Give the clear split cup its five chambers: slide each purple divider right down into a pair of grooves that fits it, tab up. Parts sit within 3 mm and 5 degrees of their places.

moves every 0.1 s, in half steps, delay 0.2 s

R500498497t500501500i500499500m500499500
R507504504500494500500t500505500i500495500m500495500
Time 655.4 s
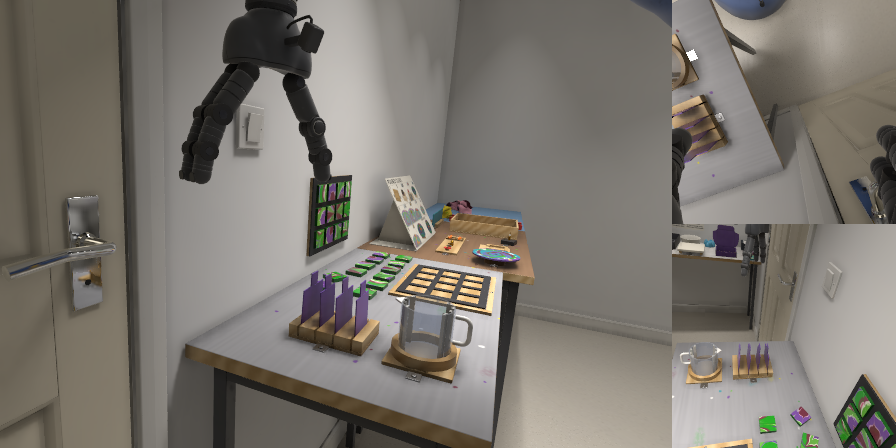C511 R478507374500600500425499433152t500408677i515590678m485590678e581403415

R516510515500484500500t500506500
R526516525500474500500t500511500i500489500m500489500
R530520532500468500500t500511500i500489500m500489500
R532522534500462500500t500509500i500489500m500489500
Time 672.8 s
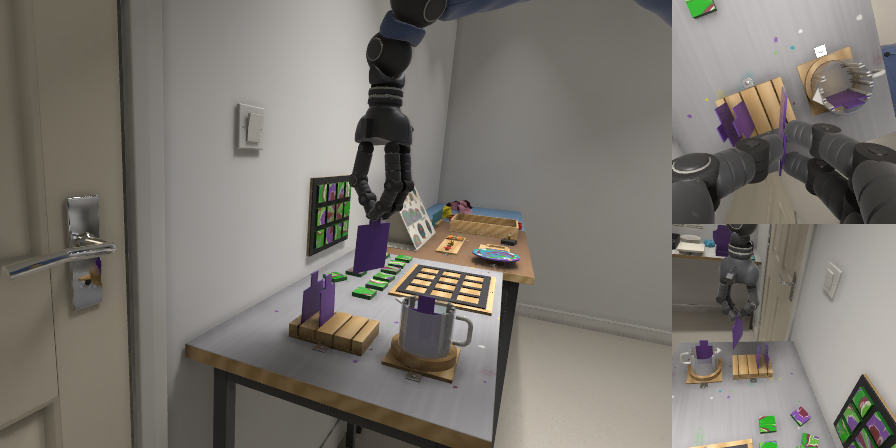C511 R520525426500600498563499422000t500490676i515510677m485509678e623402446

R547498480497574497500e539522532
R549498482497574497500e539522532
R551498479497572497500e544520531
R555498477497572497500e548520530
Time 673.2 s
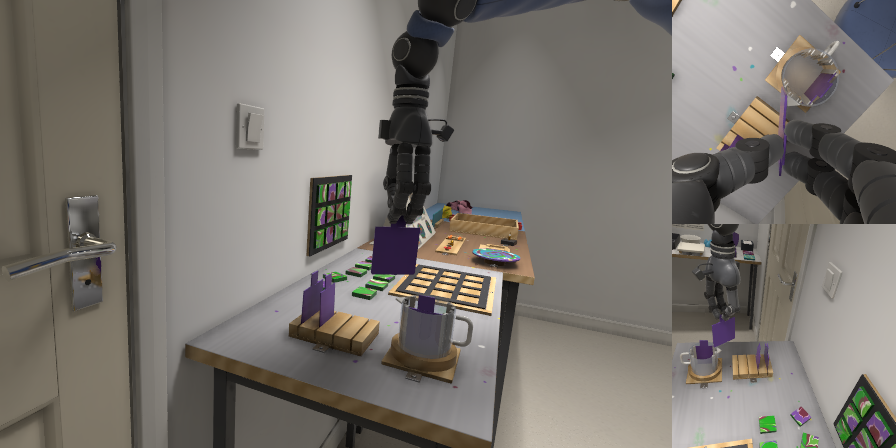C511 R530525422499600497514497401000t500490676i515510677m485509678e632406452

R554506476499562499500e544522529
R550522477499544499500e534524528
R536534484499524499500e520526523
R515534492e504522517
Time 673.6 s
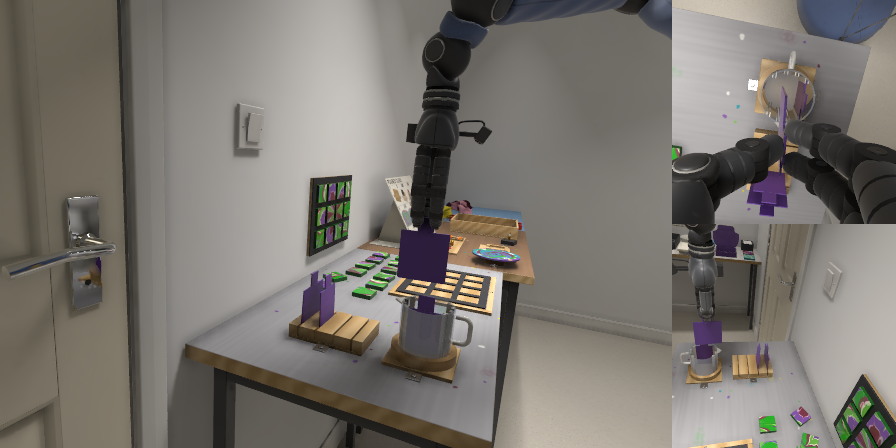C511 R542526418498600496467496406000t500490676i515510677m485509678e641409458

R503526497
R498510496
R501500496500500500500
hold
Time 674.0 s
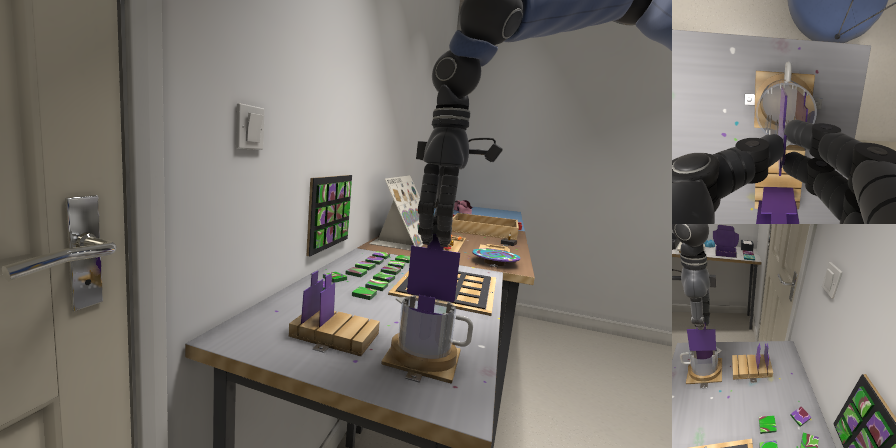C511 R545533417498600495461495408000t500490676i515510677m485509678e643413461

hold
R500502497
R497508497
R498510496
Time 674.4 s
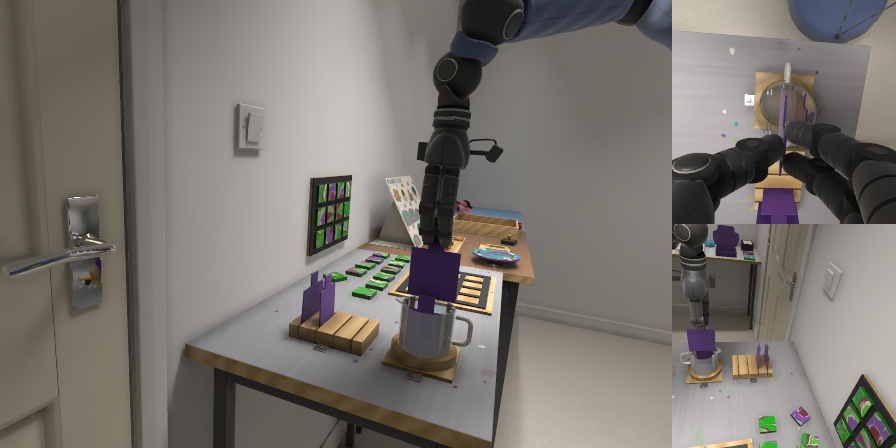C511 R545533417498600495461495408000t500490676i515510677m485509678e643414462

R500508497
R500508497
R500508497
hold
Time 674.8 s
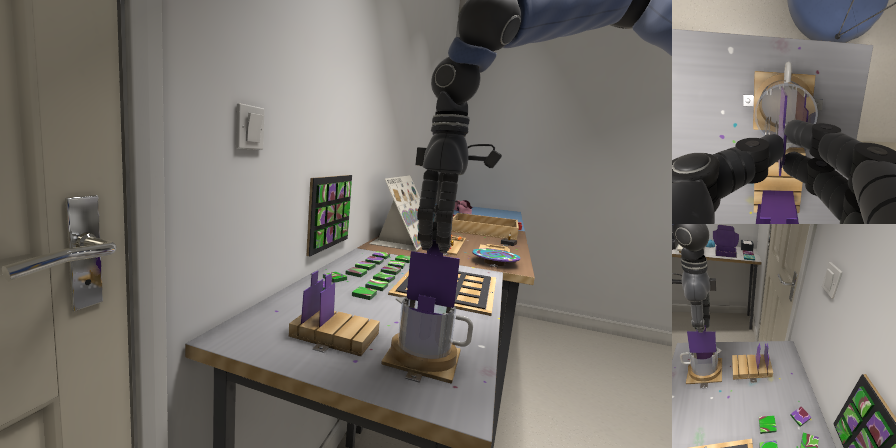C511 R545535417498600495461495408000t500490676i515510677m485509678e642415462

hold
hold
R501518496
R500540497500498500500
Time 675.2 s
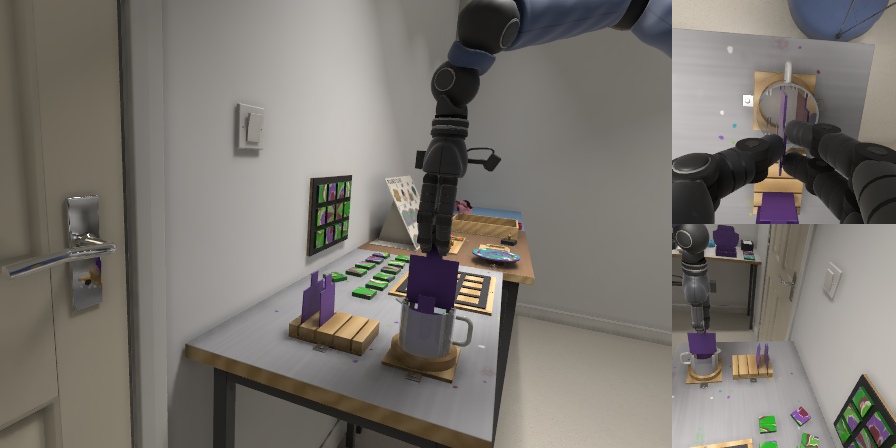C511 R545536417498600495461495408000t500490676i515510677m485509678e642416463

R500564497e478536518
R499574499e479538521
R500572497e476542521
R500558497t500507497i500494498m500493497e483538519
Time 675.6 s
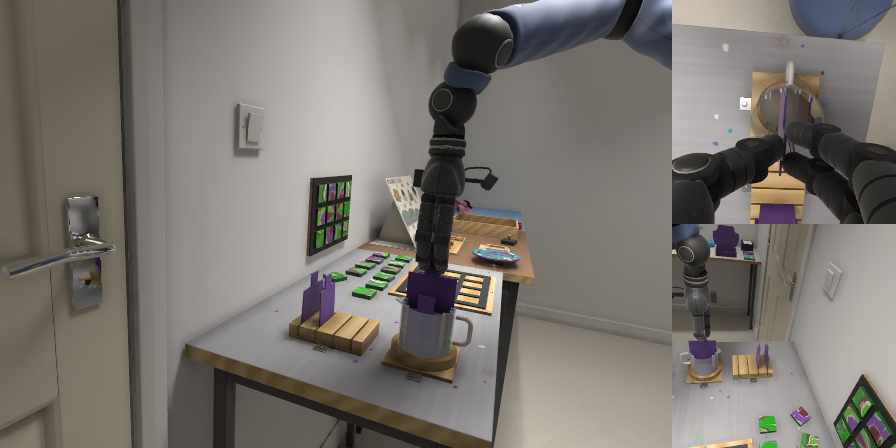C511 R545547417498600495462495408000t500490676i515510677m485509678e639420465

R501536496500498500500t500502499i500498499m500498499
R501514496t500499500i500501500m500501500
Rt500498500i500502500m500502500
R500494497t500497500i500503500m500504500
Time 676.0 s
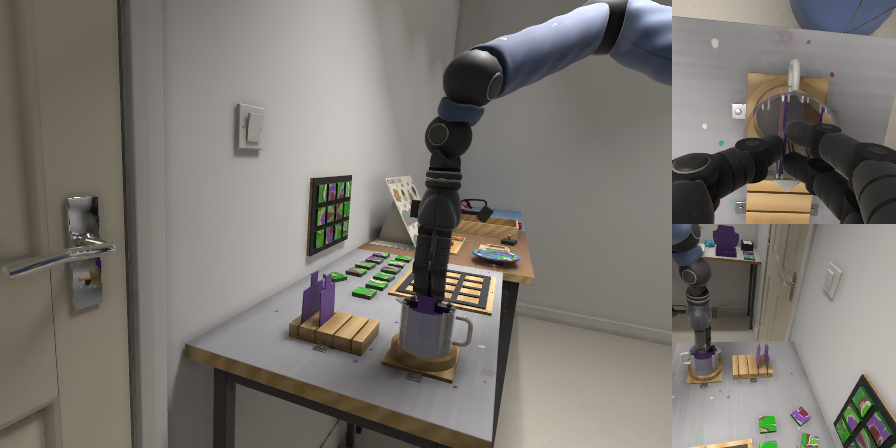C511 R545558417499600495462495407000t500489676i515510678m485510678e634427468

R499488499t500496500i500504500m500505500
R499484499t500494500i500505500m500506500
R500488497
Ri500503500
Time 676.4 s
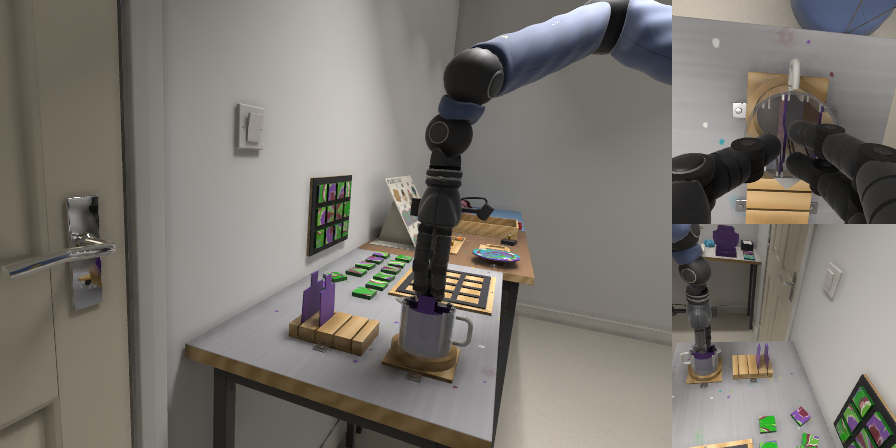C511 R545557417498600495463495407006t500485676i515514678m485514678e634427468

hold
hold
R497480497
R489464501500496500500
R467464510501478501500
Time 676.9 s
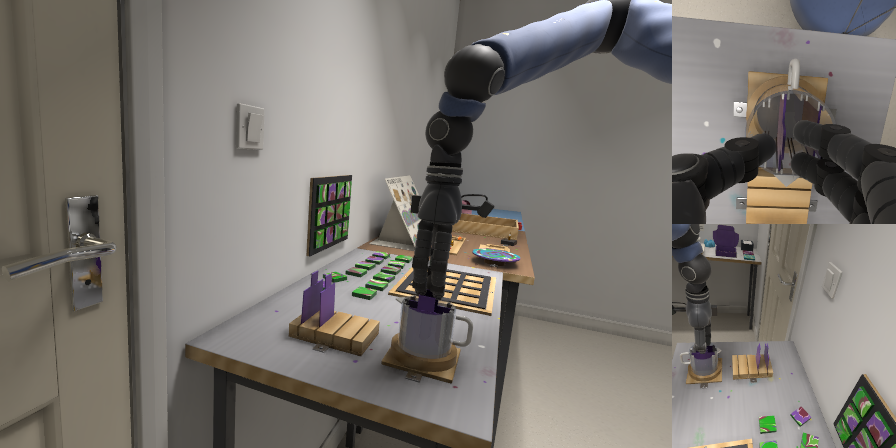C511 R545556417498600495463495407013t500481676i515517678m485517678e634426468

R443478519501456501500e463482478
R429488523503440500500e446482473
R430496521504432501500e445488475
R436500521503430503500e449490476
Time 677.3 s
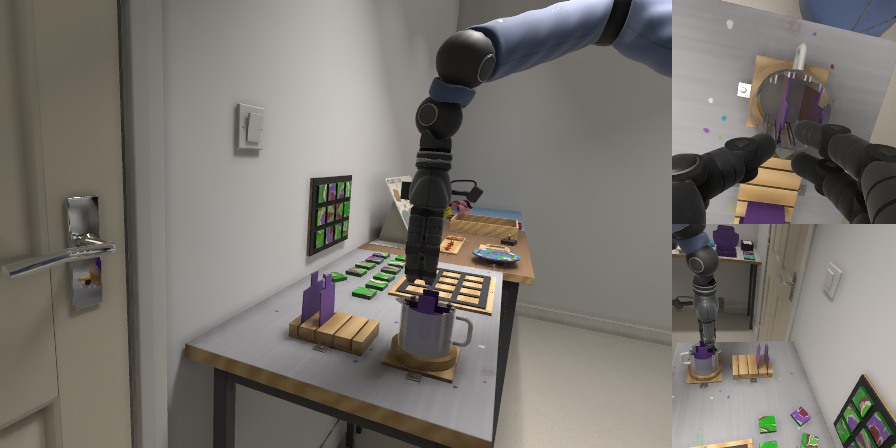C511 R539550419498600495478495403013t500481676i515517678m485517678e632422464

R442500520503430503500e452490473
R443498519503430503500e450490472
R443500516503430503500e450490472
R439498518503430503500e449490468
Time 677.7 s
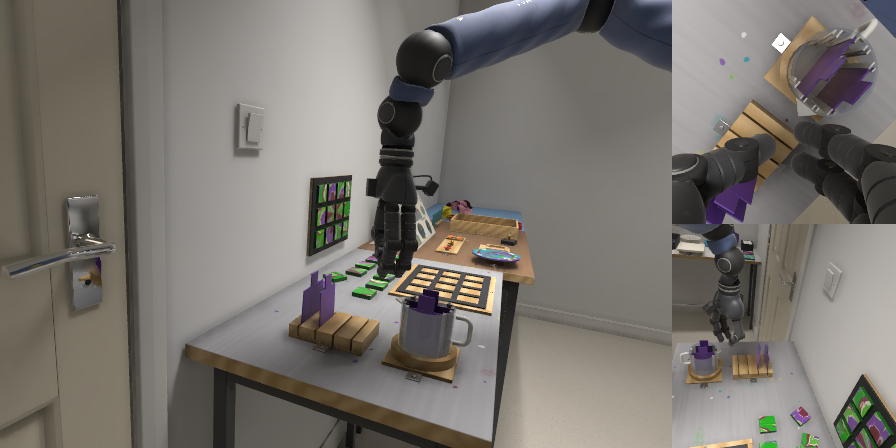C511 R524550425500600496528496404013t500481676i515517678m485517678e620419458

R440500519504432501500e447492466
R437500519503434503500e447494466
R439498521503440503500
R450498517503454503500
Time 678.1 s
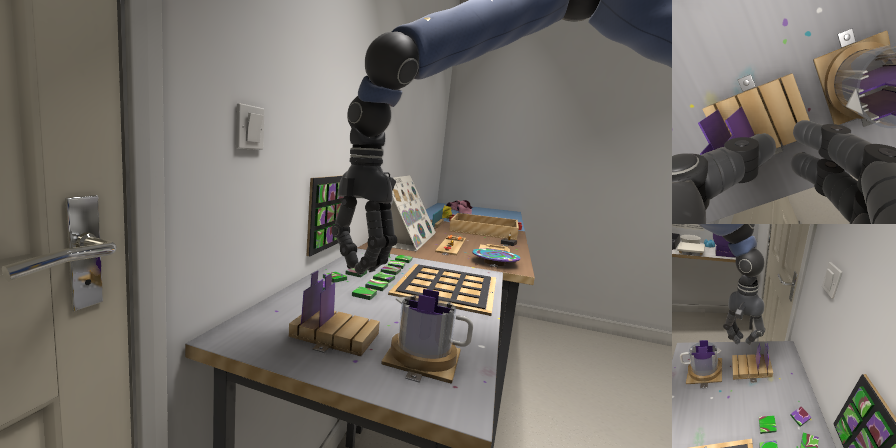C511 R512550429501600498572498430013t500481676i515517678m485517678e609416451

R464498511501470501500
R480498504501484501500
hold
hold
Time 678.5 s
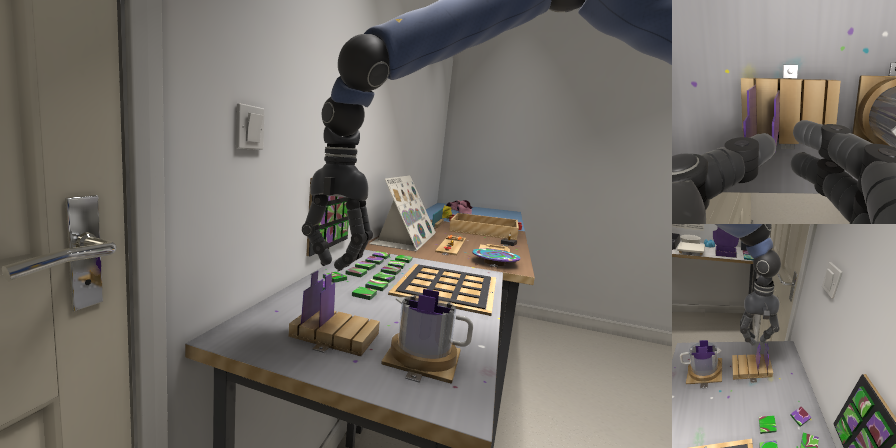C511 R501550433501600499591499459013t500481676i515517678m485517678e600415445

hold
R500516497
R500536497500502500500
R501542496
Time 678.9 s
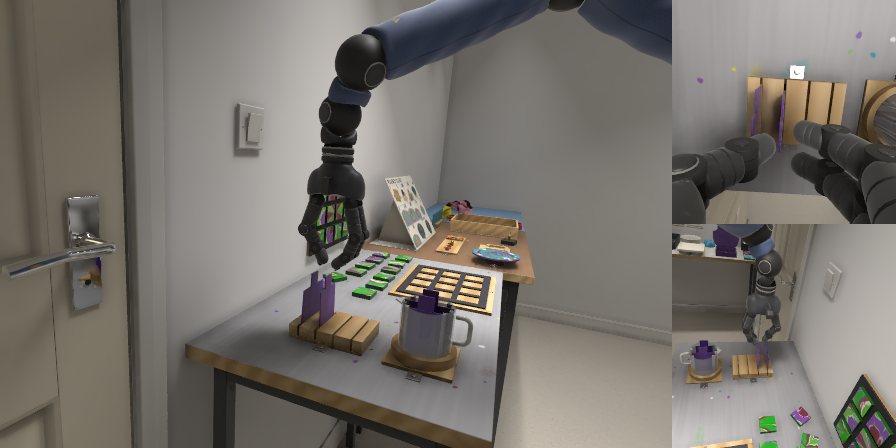C511 R500550434500600500592500461013t500481676i515517678m485517678e600415445

R501534496e490534518
R500516497e495526514
Re496516510
R500496497
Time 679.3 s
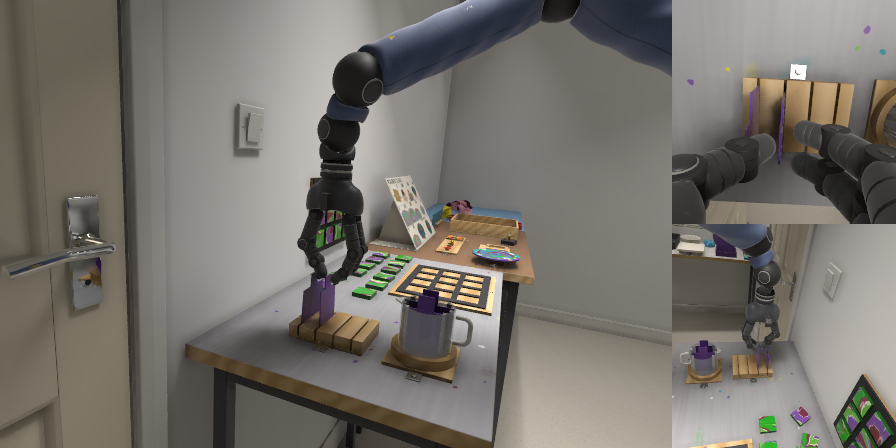C511 R500558434500600500592500460013t500481676i515517678m485517678e598420447

Rt500503500i500497500m500496500
Rt500504500i500496500m500495500
Ri500496500
Rt500504500i500496500m500495500
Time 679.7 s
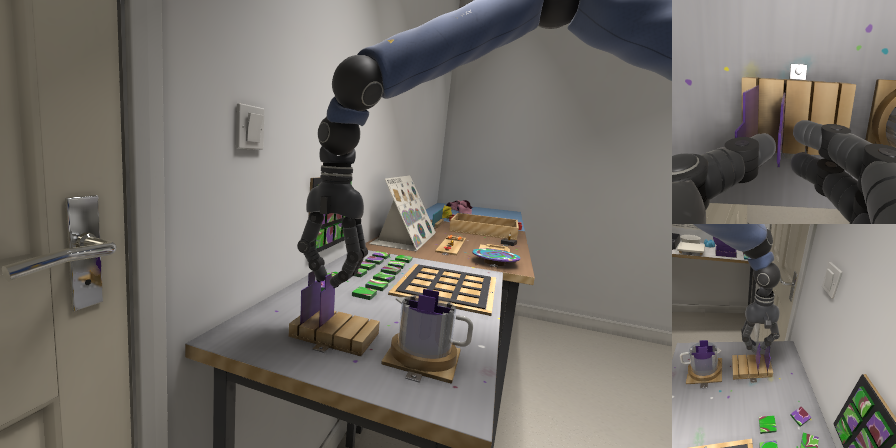C511 R500559433500600500592500460013t500482676i515517678m485517678e598421448

Rt500504500i500496500m500495500
Rt500504500i500496500m500495500
Rt500504500i500496500m500496500
Rt500499500i500495500m500500499
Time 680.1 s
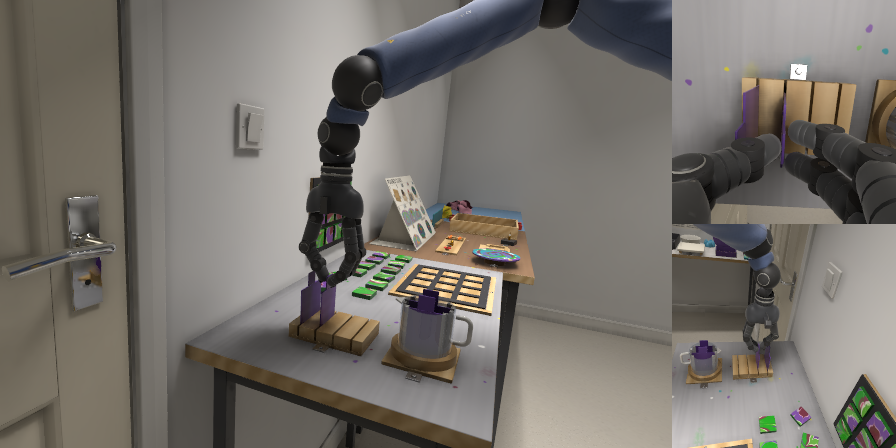C511 R500559434500600500592500460002t500487676i515512678m485511678e598421448

Rt500503498i500498499m500497498
Rt500508496i500495497m500493497
Rt500512494i500494496m500491496
Rt500511495
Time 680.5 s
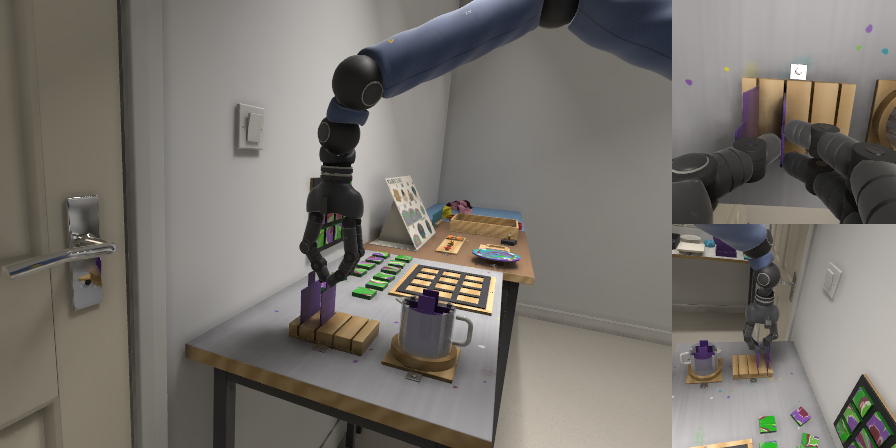C511 R500559434500600500592500460000t500487677i515509678m485510678e598421448

Rm500492497
Rt500510496
hold
R500494497
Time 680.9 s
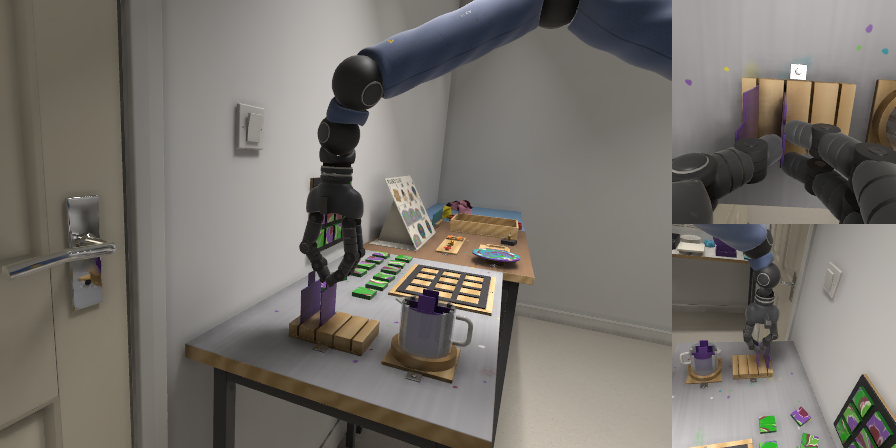C511 R500559434500600500592500460000t500489675i515509677m485508677e598421448

R500478497
R499458499
R500430497
R500410497
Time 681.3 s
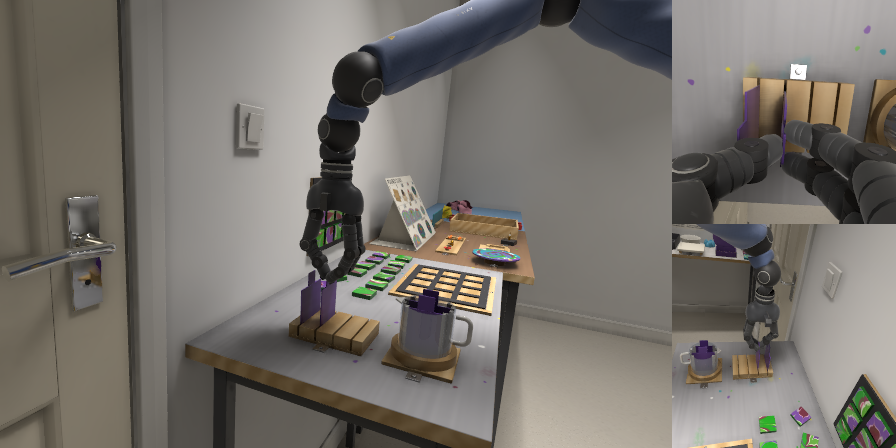C511 R500556434500600500592500460000t500489676i515509677m485509678e598421448

R498394496e522448472
R503396497501502499500e522448469
R521406492500514500500e534458482
R542428486499530499500e548472503
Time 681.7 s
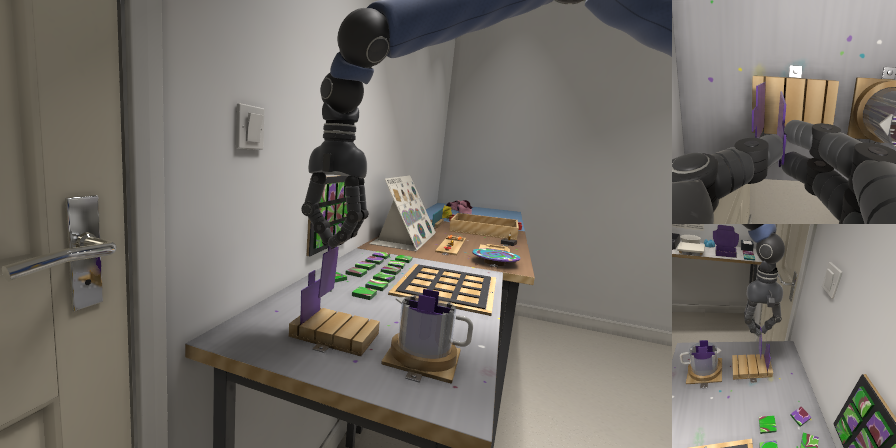C511 R500537434499600500592500460000t500489676i515509677m485509678e603412444

R560458484499550499500e554492524
R568486480499566499500e555510538
R568498480497572497500e553520542
R564498479497572497500e550520540
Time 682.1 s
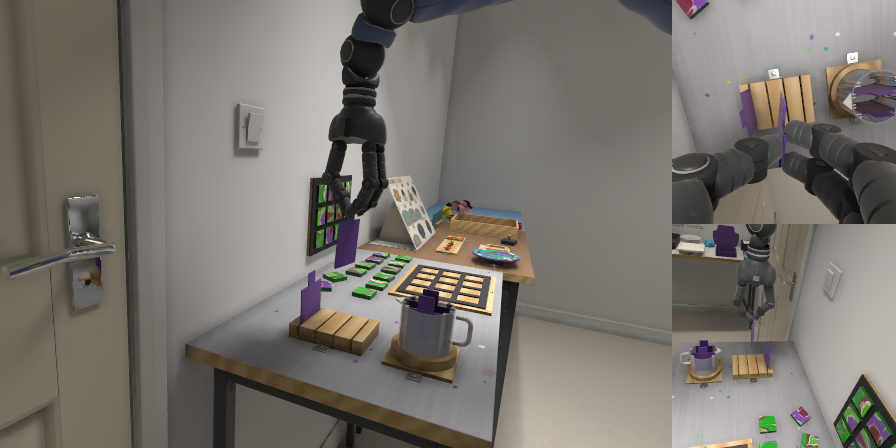C511 R510525431499600499577500437000t500489676i515509677m485509678e614404444

R560498478497574497500e549522538
R560498478497574497500e549522538
R560498481497572497500e552522535
R564498482497572497500e554522535
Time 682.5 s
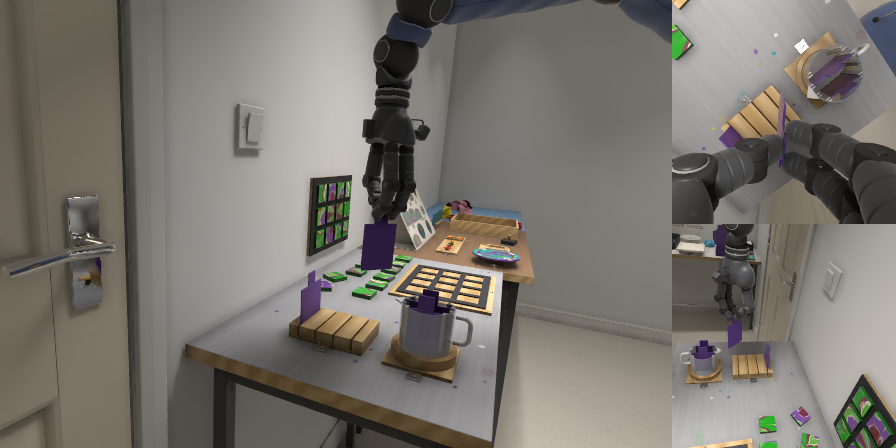C511 R523525427499600498534498406000t500489676i515509677m485509678e626408452

R570500479497572497500e560524535
R572502479497570497500e563522532
R565514481499552499500e553524528
R553528483499532499500e538526526
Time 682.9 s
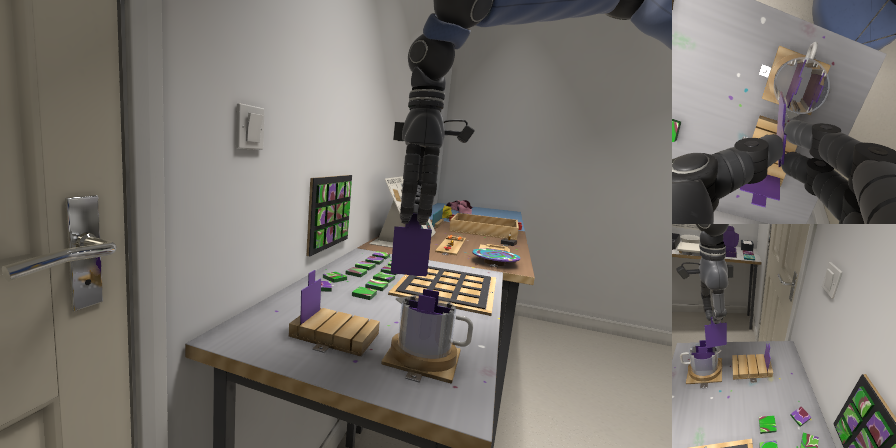C511 R536525424498600496487496401000t500489676i515509677m485509678e639412459

R528534487499514499500e514526520
R508530494e499522513
R500518497e496514507
R500506497
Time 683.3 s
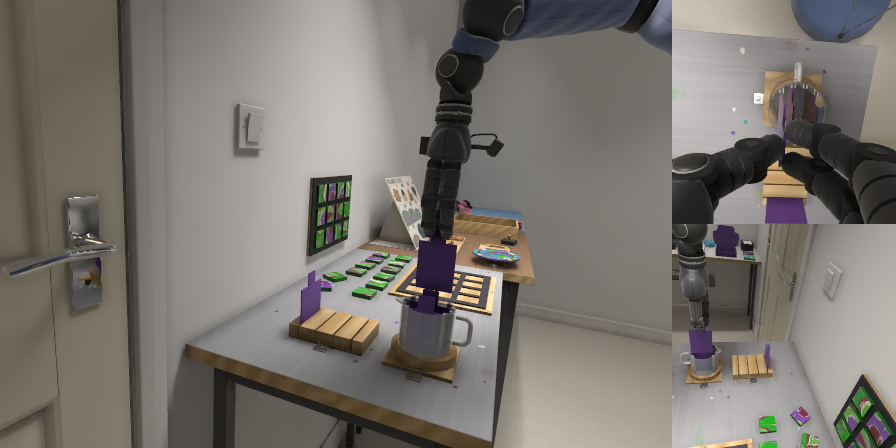C511 R547531421497600496461495408000t500489676i515509677m485509678e647416464

hold
hold
R497498495500498500500
R495500493500496500500
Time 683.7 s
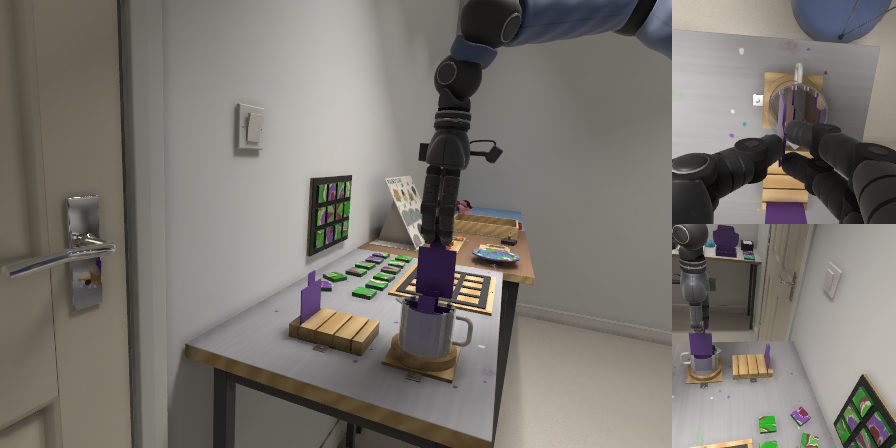C511 R547533421498600495461495408000t500489676i515509677m485509678e646417465

R497502495
R498504496
R500506497
R500506497
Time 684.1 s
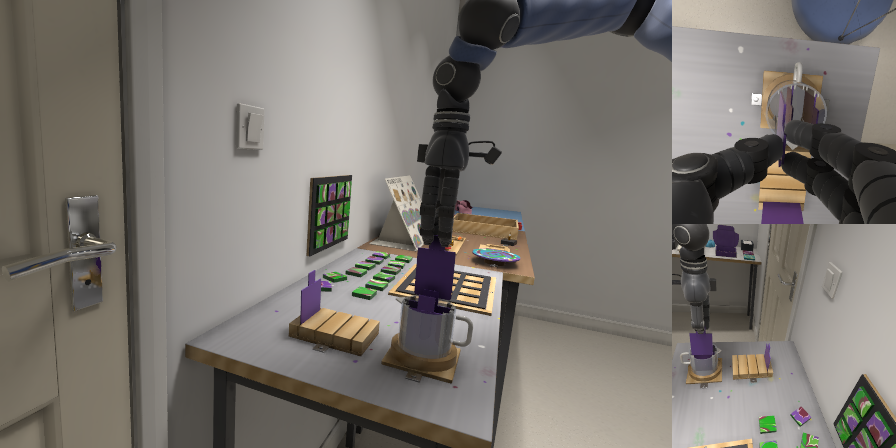C511 R546534421498600495463495407000t500489676i515509677m485509678e645418465

R500508497
R500508497
R500504497
hold
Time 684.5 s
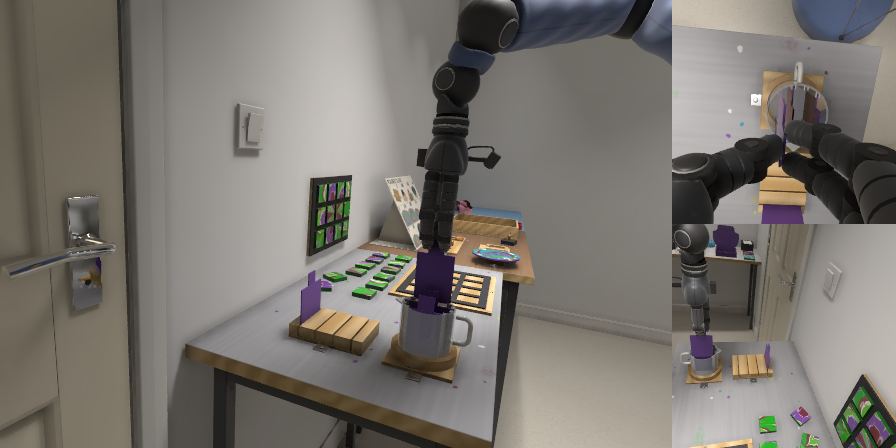C511 R546536421498600495463495407000t500489676i515509677m485509678e644419465

hold
R501514496
R501532499
R501552499499500501500e491532519
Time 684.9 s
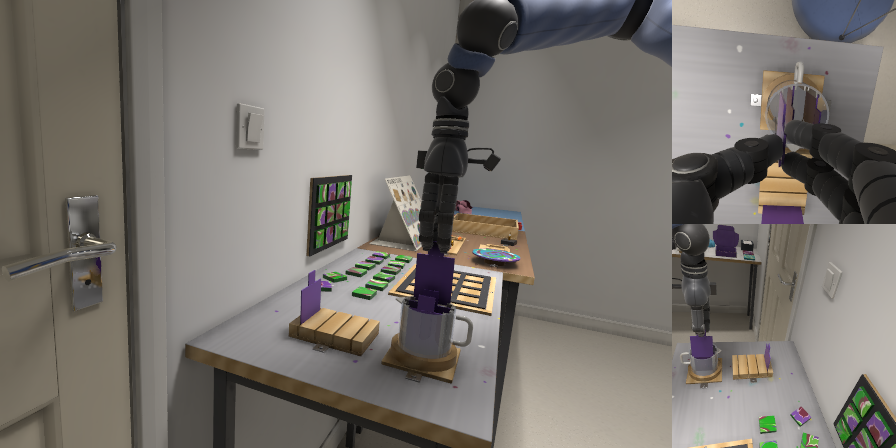C511 R546537421498600495463495407000t500489676i515509677m485509678e644419466

R501562499e491538522
R503562497500500503500e491540522
R503550497t500507497i500495498m500494497e494536519
R501528499499500501500t500502499i500498499m500498499e499522513
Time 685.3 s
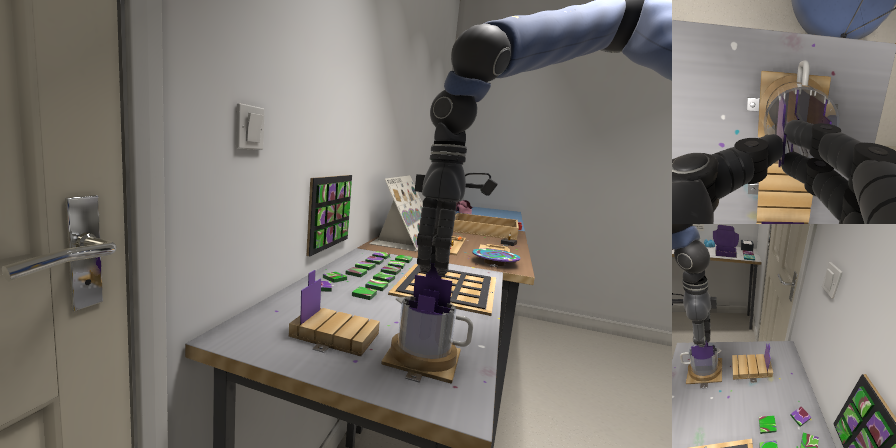C511 R547549421497600495463494407000t500489676i515510677m485509678e642425469

R500510497t500499500i500501500m500501500e502512507
R500498497t500498500i500502500m500502500
R500494497t500497500i500503500m500503500
R500488497t500496500i500504500m500504500
